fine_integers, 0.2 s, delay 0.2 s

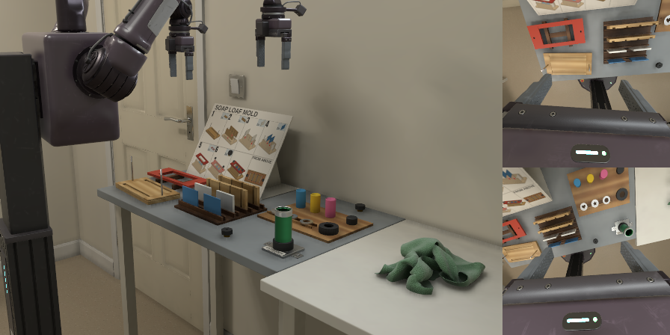R 548 -181 458, 0 0 -100, 0 -100 0, 110. L 437 180 407, 0 0 -100, 0 -100 0, 110. Base. Camera -325 -1469 570, 51 82 -25, 85 -53 0
54840,-18080,45813,31414,3,-23,11000,43670,18041,40685,-31414,5,34,11000,0,0,0

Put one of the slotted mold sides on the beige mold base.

54843,-17906,45809,31410,9,-30,11000,43700,18199,40668,-31416,-13,33,11000,253,-10572,2089
